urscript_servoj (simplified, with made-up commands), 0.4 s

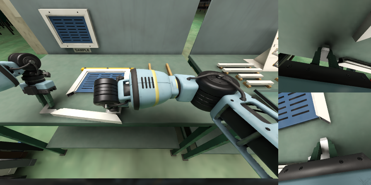R joints 115 -2 -90 95 -121 92 98, 488 99 18, 43 1 -90, -2 -100 -2, 23. L joints 122 61 -95 79 -82 105 19, 490 461 20, -35 -1 -94, 1 -100 1, 23. Torso joints 356. Base. Head 0 47. Camera 211 0 407, 68 0 -73, 0 -100 0
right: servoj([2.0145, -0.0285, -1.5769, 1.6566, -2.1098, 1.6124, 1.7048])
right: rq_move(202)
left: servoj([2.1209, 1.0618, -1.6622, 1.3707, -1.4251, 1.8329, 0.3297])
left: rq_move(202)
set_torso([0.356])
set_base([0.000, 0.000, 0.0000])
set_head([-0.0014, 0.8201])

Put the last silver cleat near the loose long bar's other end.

right: servoj([2.0096, -0.0986, -1.5754, 1.5791, -2.1196, 1.6003, 1.7032])
right: rq_move(227)
left: servoj([2.1177, 1.0419, -1.6599, 1.4220, -1.4034, 1.8196, 0.4158])
left: rq_move(225)
set_torso([0.357])
